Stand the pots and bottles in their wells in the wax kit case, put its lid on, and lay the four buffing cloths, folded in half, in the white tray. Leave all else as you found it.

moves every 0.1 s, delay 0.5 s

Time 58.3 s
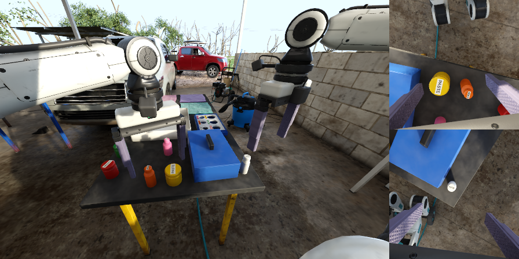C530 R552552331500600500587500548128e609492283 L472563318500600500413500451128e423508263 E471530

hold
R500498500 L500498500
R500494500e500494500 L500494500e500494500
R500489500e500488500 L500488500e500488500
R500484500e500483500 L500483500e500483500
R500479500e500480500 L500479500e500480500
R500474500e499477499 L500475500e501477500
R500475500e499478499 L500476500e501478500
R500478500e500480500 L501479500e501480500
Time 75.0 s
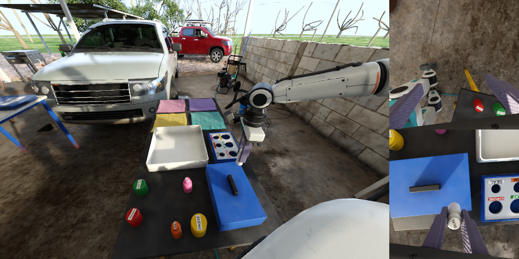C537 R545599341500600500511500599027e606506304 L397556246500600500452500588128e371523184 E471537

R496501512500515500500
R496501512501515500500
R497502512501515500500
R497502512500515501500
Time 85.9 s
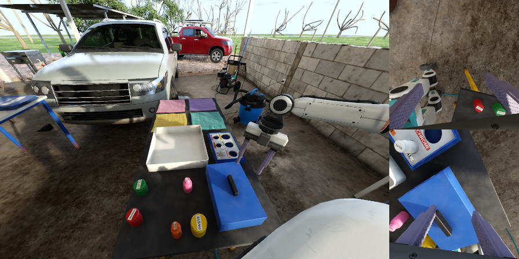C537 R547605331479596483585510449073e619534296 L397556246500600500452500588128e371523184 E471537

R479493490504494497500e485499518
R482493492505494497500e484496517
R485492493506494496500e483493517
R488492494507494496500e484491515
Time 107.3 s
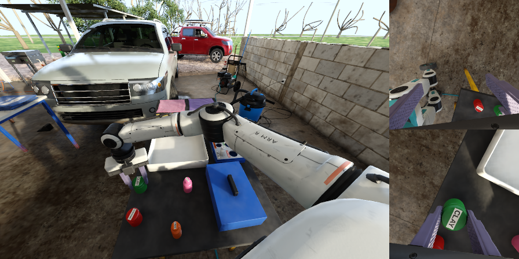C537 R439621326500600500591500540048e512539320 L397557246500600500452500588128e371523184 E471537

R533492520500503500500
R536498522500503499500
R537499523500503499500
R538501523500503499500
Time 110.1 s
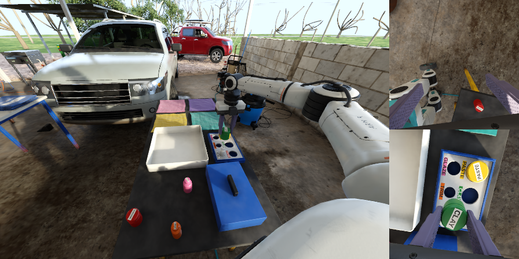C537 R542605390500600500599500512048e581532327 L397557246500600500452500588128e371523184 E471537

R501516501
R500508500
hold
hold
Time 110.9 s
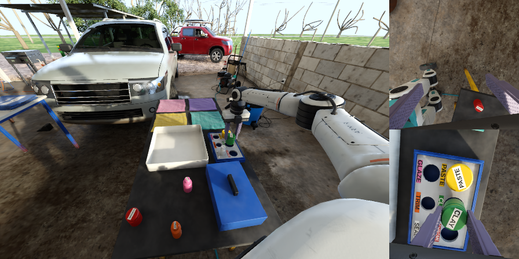C537 R550619395500600500599500511048e579538327 L397556246500600500452500588128e371522184 E471537

R500505500
R500506500
R500506499
R499505499
R500505500
R500505501
R500505500
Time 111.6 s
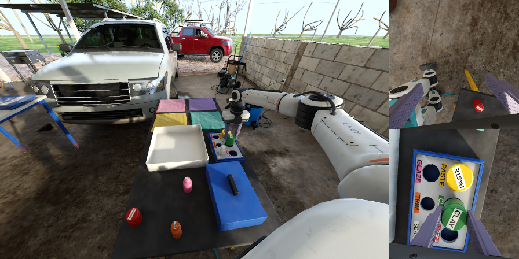C537 R550621395500600500599500511048e579538327 L397556246500600500452500588128e371522184 E471537

R500505500
R500506500
R500506500
R500505500
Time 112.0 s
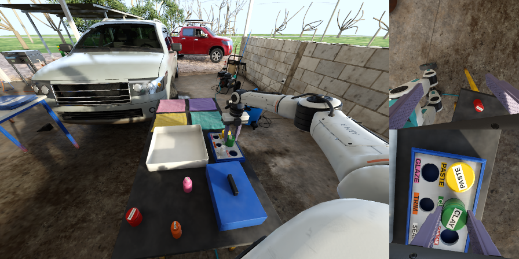C537 R550624395500600500599500511048e578540328 L397556246500600500452500588128e371522184 E471537

R500505500
R500505500
R500505500
hold
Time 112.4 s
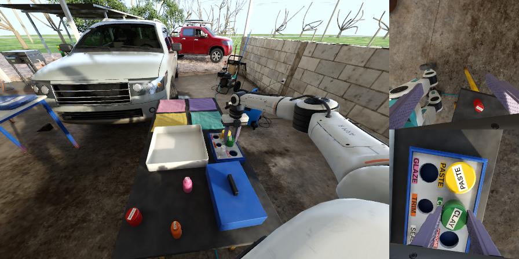C537 R549626395500600499599500511048e578541328 L397556246500600500452500588128e371522184 E471537

R500500500
hold
hold
hold
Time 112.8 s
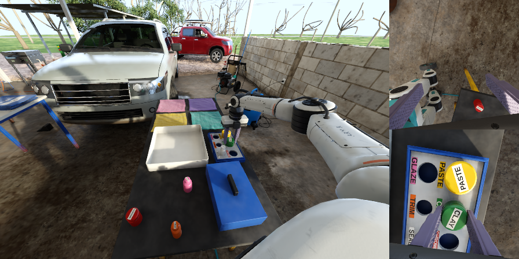C537 R550628395500600500599500511048e577542328 L397556246500600500452500588128e371522185 E471537

hold
hold
R500501500500500500514
hold
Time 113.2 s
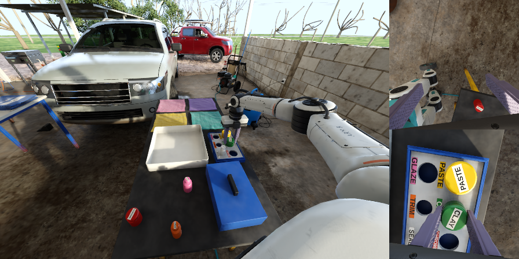C537 R550628395500600500599500511048e578542328 L397556246500600500452500588128e371522184 E471537

hold
hold
hold
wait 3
R500493500
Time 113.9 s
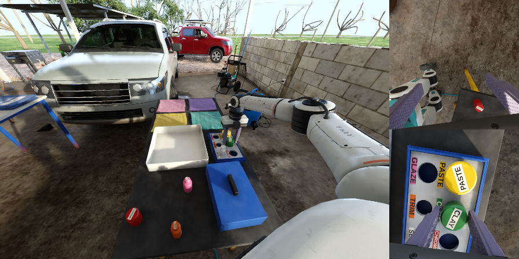C537 R550628395500600500599500511062e578542328 L397556246500600500452500588128e371522184 E471537

R500485500
R500477499
R500471498
R497466493
R493465487
R485474481500499500500
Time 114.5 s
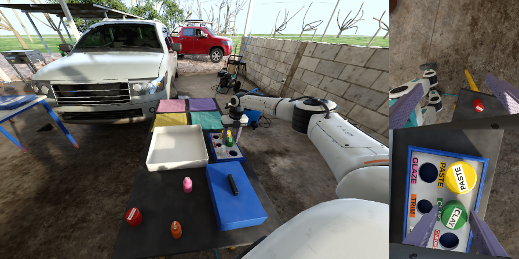C537 R549625395500600500599500511062e578540328 L397556246500600500452500588128e371522184 E471537

R476486476500498500500e508490496
R470495472499497500500
R467499470499497500500
R466501470499497500500
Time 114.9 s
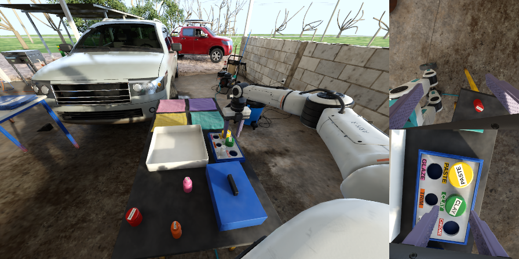C537 R548611391500600500599500511062e584535326 L397556246500600500452500588128e371522184 E471537

R466501470499497501500
R467500470499497501500
R467500470500497500500e492496503
R466500470500497500500
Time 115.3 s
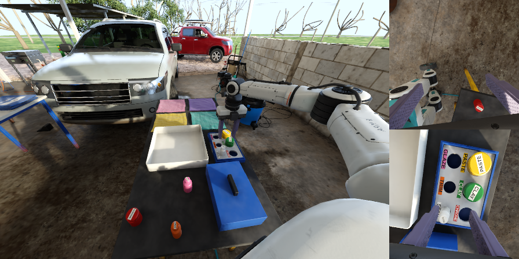C537 R536607380500600500599500515062e586532325 L397556246500600500452500588128e371522184 E471537

R466500470499497500500
R467500470499497501500
R467500470500497501500
R466500470500497500500
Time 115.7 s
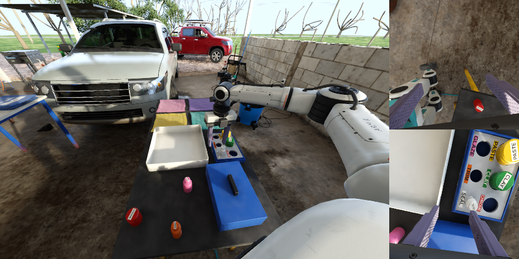C537 R521607367500600500598500519062e584531326 L397555246500600500452500588128e371522184 E471537

R466500470499497500500e475497507
R467500470499497500500e475496506
R467500470500498501500e475497505
R466500470500497501500
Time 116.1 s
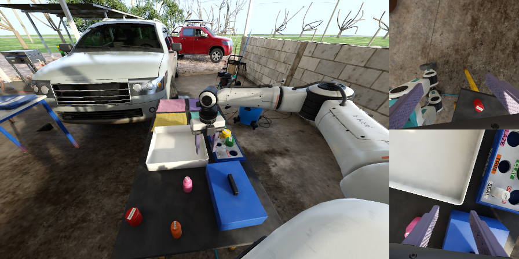C537 R506607353500600500597500523062e577531328 L397555246500600500452500588128e371522184 E471537

R466500471500497500500
R467500470499497500500
R467500470499497500500
R466500470500497501500
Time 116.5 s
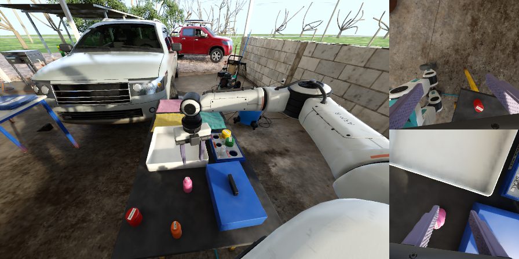C537 R492607340500600500596500527062e565530331 L397556246500600500452500588128e371522184 E471537

R466500470500497501500e465498497
R467500471500497500500e463498495
R467500471500497500500e463499493
R466500470500497501500
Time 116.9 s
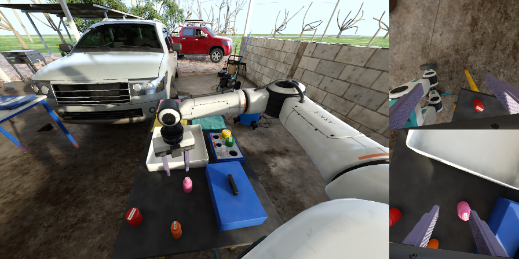C537 R477607327501600500595500532062e551531332 L397556246500600500452500588128e371522184 E471537

R466500470500497501500
R467502471
R470506474500498500500
R476513481
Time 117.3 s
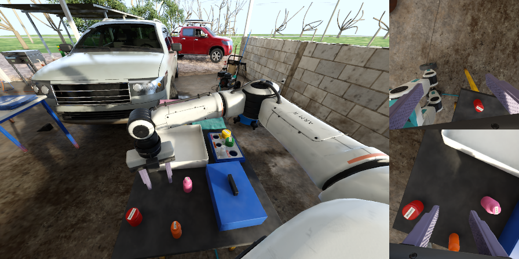C537 R462607314501600500593499536062e534530330 L397556246500600500452500588128e371522184 E471537

R484518488500499501500
R491518494e491507495
R495515497
R497508499
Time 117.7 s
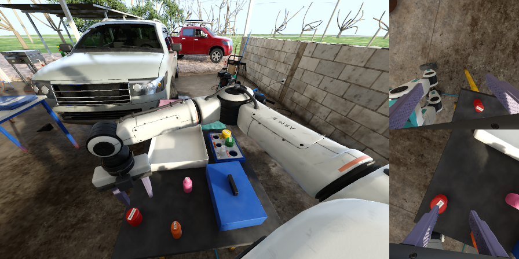C537 R448608301501600500592499539062e518532324 L397556246500600500452500588128e371522184 E471537

hold
hold
hold
R500500500
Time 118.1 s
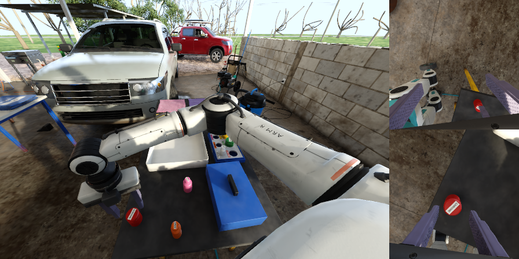C537 R443616297500600500592500540062e513536321 L397556246500600500452500588128e371522184 E471537

R500502500
R500505500
R500508500
R500511500
R500514500500500500497
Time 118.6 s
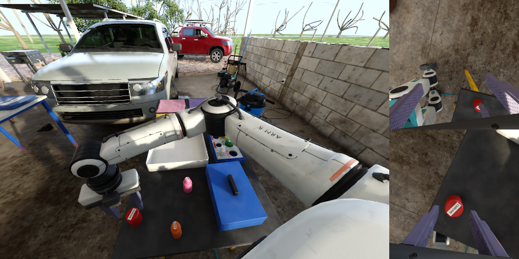C537 R442617297500600500592500540062e513536321 L397556246500600500452500588128e371522184 E471537

R500517500500500500497
R500517500
R500515500
R500512500
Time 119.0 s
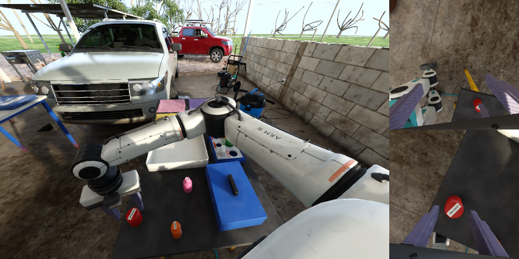C537 R442619297500600500592500540062e512538321 L397556246500600500452500588128e371522184 E471537

R500509500
R500505500
R500502500
hold
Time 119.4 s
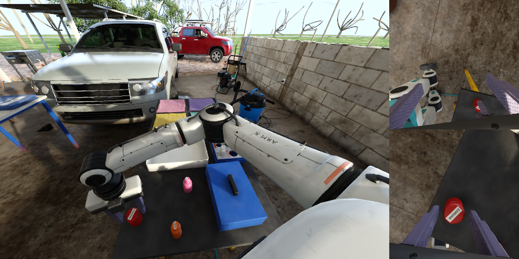C537 R442626297500600500592500540059e512542320 L397556246500600500452500588128e371522184 E471537

hold
R500500500500500500493
hold
hold
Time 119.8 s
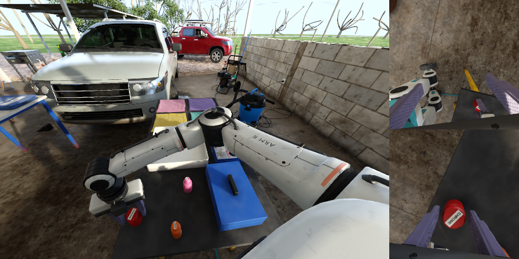C537 R442630297500600500592500540059e512544320 L397556246500600500452500588128e371522184 E471537

hold
hold
R500500500500500500493
hold
R500500500500500500493
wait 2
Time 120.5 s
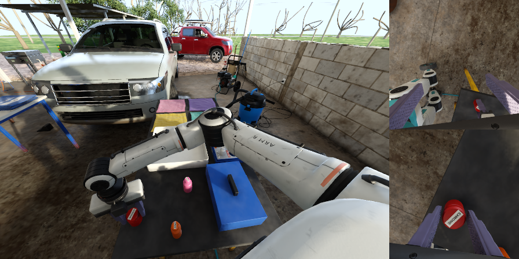C537 R442630297500600500592500540052e512544320 L397556246500600500452500588128e371522184 E471537

hold
R500500500500500500493
hold
hold
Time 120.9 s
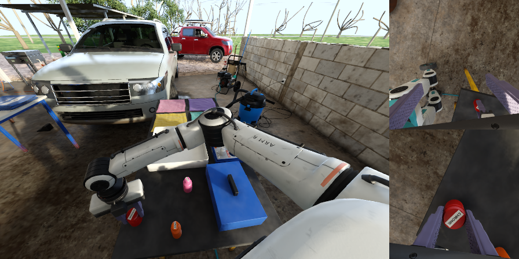C537 R442630297500600500592500540043e512544320 L397556246500600500452500588128e371522184 E471537

R500493500
R500486500
R500478501e503486503
R501471501e502483503
R505465502e506480505
R509462504e511478507 Le500500499
R512461507e513478507
R516466510e517481508
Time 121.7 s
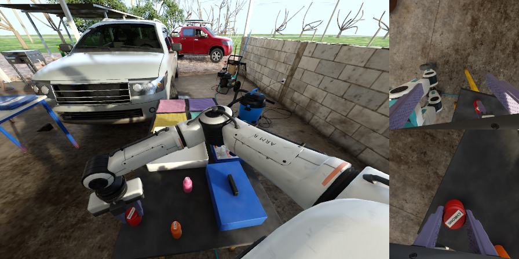C537 R443626297500600500592500540043e512541320 L397556246500600500452500588128e371522184 E471537

R523477515499501499500
R529488520499502499500
R533496524500503500500
R535499526500503500500
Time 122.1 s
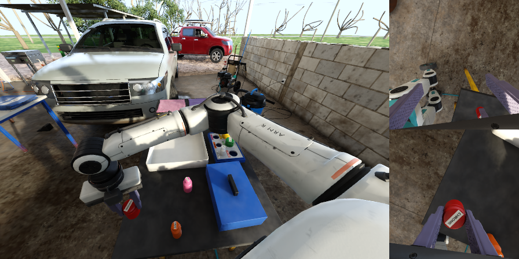C537 R445610299499600500592500540043e517531323 L397556246500600500452500588128e371522184 E471537

R535501526500503499500
R535501525500503499500e536497506
R535500525500503500500
R534499525500504500500
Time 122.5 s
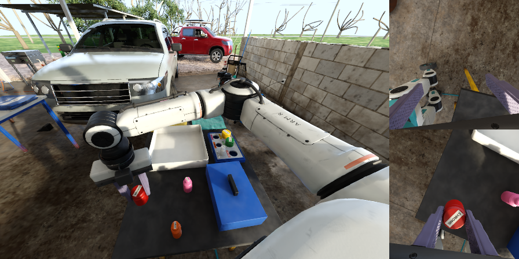C537 R456601306500600500592500538043e530528328 L397556246500600500452500588128e371522184 E471537

R534500526500504499500
R535500526500503499500
R535500525500503499500
R535500525500503500500e533500495
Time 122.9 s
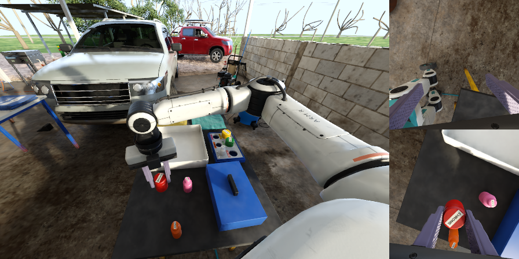C537 R471601317500600500594500534043e548527332 L397556246500600500452500588128e372522184 E471537

R535500525500503500500e534497493
R535500525501503500500
R534500525501503499500
R534500526500503499500
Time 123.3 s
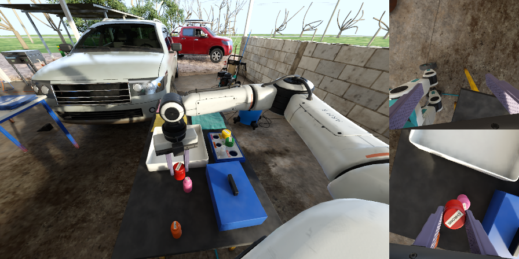C537 R487601329500600500596500529043e564529331 L397556246500600500452500588128e372522184 E471537

R535500526500503500500
R535500526500503500500
R535500525500503499500
R534500526500503499500
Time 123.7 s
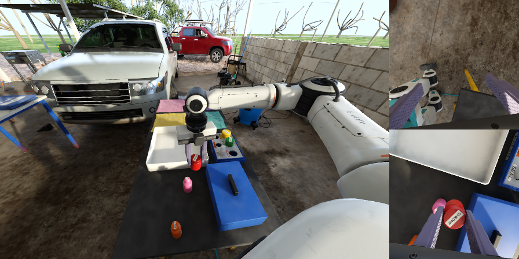C537 R502601340499600500597501524043e578529328 L397556246500600500452500588128e371522184 E471537

R534500526501503500500e516500491
R535500525501504500500e515498491
R535499525501504500500
R534499526500503499500
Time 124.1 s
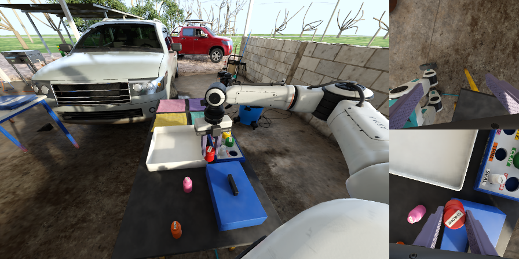C537 R517601351499600499598501520043e588530323 L397556246500600500452500588128e371522184 E471537

R533503525500503499500
R531507522500503500500
R526517517501502500500
R519528512
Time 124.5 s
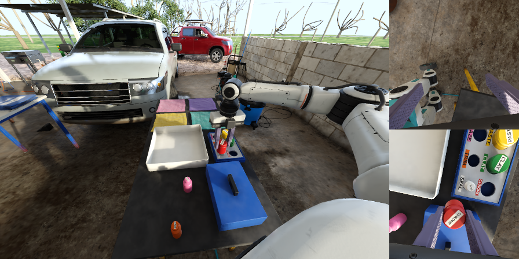C537 R533601363499600500599501515043e595530319 L397556246500600500452500588128e371522184 E471537

R511531508
R506529504
R502523501
R501516500e498501502
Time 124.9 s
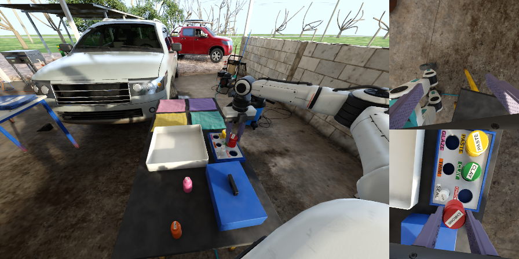C537 R547604373499600499599501510043e598532318 L397556246500600500452500588128e371522184 E471537

R500508500
hold
hold
hold
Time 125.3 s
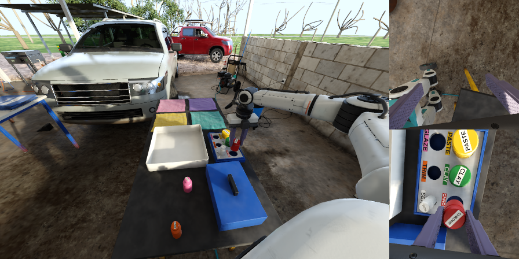C537 R551617376500600500599500510043e597536318 L397556246500600500452500588128e371522184 E471537

R500500500
R500502500
R500504500
R500505500
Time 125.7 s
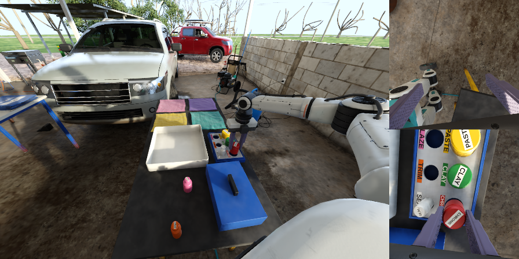C537 R551620376500600500599500510043e597536318 L397556246500600500452500588128e371522184 E471537

R500506500
R500506500
R500506500
R500505500
R500505500
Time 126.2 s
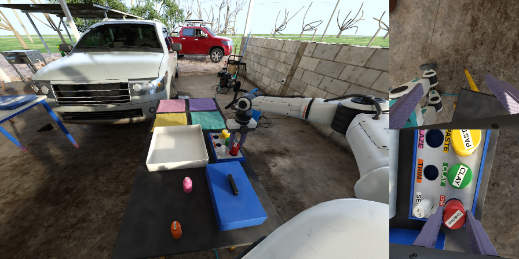C537 R551621376500600500599500510043e597536318 L397556246500600500452500588128e371522184 E471537

R500505500
R500506500
R500506500
R500505500
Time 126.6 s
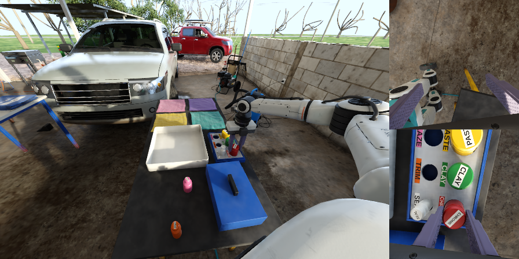C537 R551624376500600500599500510043e596537319 L397556246500600500452500588128e371522184 E471537

R500505500
R500505500
R500505500
R500500500
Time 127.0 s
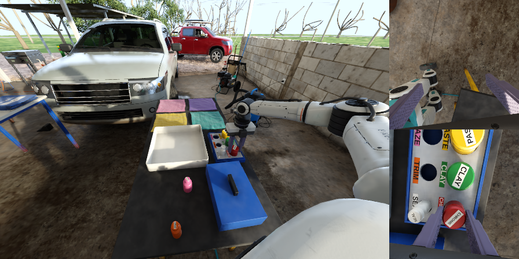C537 R551627376500600500599500510043e596538319 L397556246500600500452500588128e371522184 E471537

hold
hold
hold
hold
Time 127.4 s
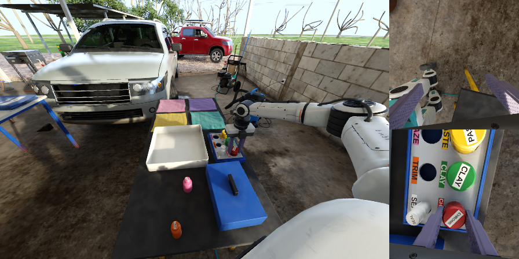C537 R551628376500600500599500510043e595539320 L397556246500600500452500588128e371522184 E471537

hold
R500500500500500500511
hold
hold
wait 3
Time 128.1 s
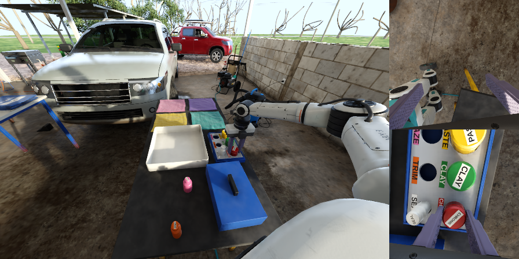C537 R551628376500600500599500510043e596538319 L397556246500600500452500588128e371522184 E471537

R500494500
R500486500
R500478500
R499471499
R499465495
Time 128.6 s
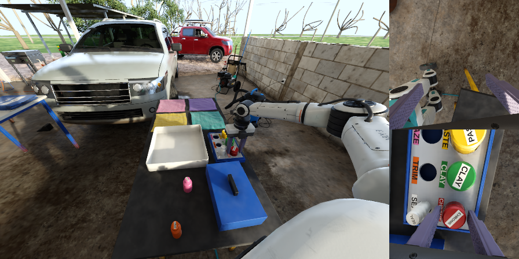C537 R551628376500600500599500510054e596538319 L397556246500600500452500588128e371522184 E471537

R497463492
R490469487501500500500
R482478483502500500500
R475489479503500500500
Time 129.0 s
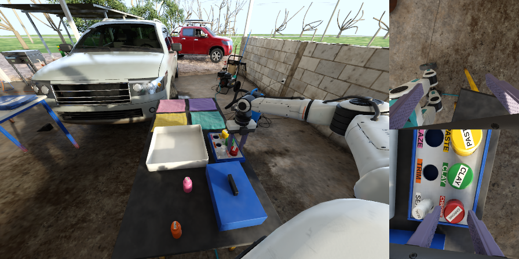C537 R551619376500600500599500510054e597536318 L397556246500600500452500588128e371522184 E471537

R468496476503500501500e498496501
R466499475504500501500e494495504
R466500475504500500500
R466501475504500500500
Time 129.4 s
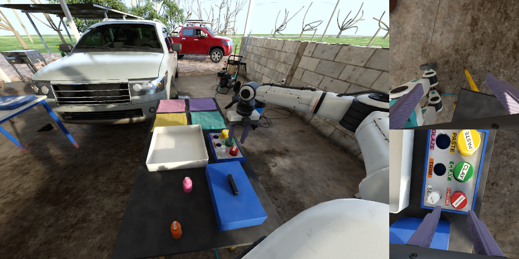C537 R547605370500600502599500510054e600533316 L397556246500600500452500588128e371522184 E471537

R465500476504500501503
R465500475504500501500
R466500475504499501500
R466500475505499501500
